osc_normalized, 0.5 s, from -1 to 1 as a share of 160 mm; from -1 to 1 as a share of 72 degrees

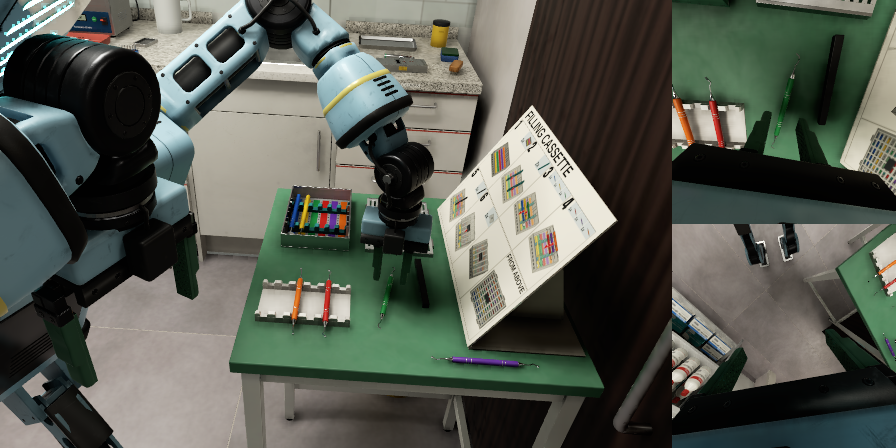R 365 9 294, 0 0 -100, 0 100 0, 110. L 434 469 55, 0 1 -100, 96 28 0, 36. Base. Camera 660 -203 629, -37 74 -56, 88 48 5

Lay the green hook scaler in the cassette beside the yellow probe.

[0.000, 0.000, 0.000, 0.000, 0.000, 0.000, -1.00, -0.003, 0.003, -0.218, 0.000, 0.000, -0.017, 0.68, 0.000, 0.000, 0.000]
